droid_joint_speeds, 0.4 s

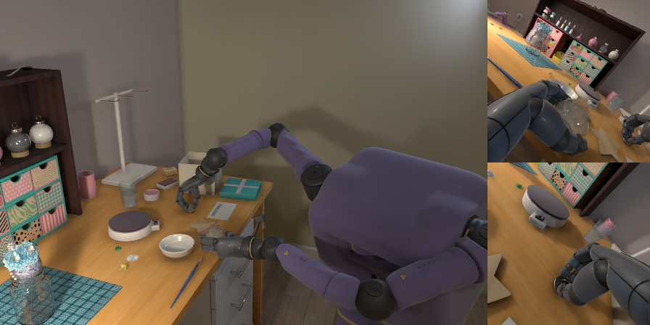R joints 84 119 -62 119 71 -63 60, 442 -617 24, 0 1 -100, 67 -74 -1, 11, tips 17 26 105, 26 53 106, 7 53 106. L joints 95 -21 -86 70 15 -28 137, 524 -367 41, -24 -93 -26, -97 25 0, 59, tips 17 -3 106, 26 -77 107, 7 -77 107. Torso joints 57. Camera 1178 470 682, -63 -69 -36, -74 67 0

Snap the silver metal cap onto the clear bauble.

[0.00, 0.00, 0.00, 0.00, 0.00, 0.00, 0.00, 1.00, 0.000, 0.011, 0.000, 0.000, -0.016, 0.000, 0.000, -0.016, 0.000, 0.00, 0.00, 0.00, 0.00, 0.00, 0.00, 0.00, 0.47, 0.000, 0.000, 0.000, 0.000, 0.000, 0.000, 0.000, 0.000, 0.000, 0.000]
